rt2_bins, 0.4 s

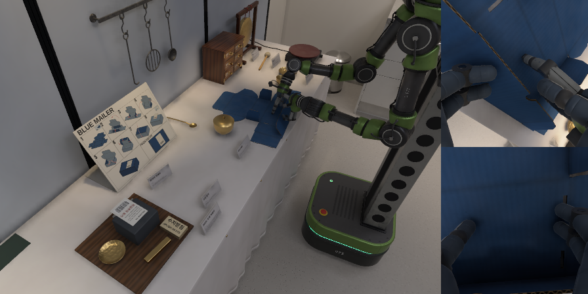R 561 -60 21, 19 -2 -98, 1 -100 2, 92, tips 0 -56 146, 12 54 147, -12 54 147. L 507 35 63, 56 -27 -79, 57 -56 60, 45, tips 0 33 129, 12 -26 129, -12 -32 131. Base. Camera 263 1371 1006, 30 -68 -67, -91 -41 1

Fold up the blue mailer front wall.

0 128 128 128 128 128 128 66 128 128 128 128 128 128 128 128 128 120 131 131 128 138 122 158 128 128 128 128 124 129 128 128 128 128 128 128
